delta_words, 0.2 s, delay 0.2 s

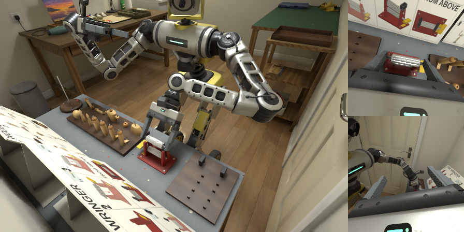R -217 181 696, 88 7 -47, -42 -37 -83, 110. L -79 462 432, -39 74 -54, -82 -1 58, 95. Camera 558, -2 64 77, 100 3 0

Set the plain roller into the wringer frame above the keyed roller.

L left 1 down 15 ccw 1 close 15
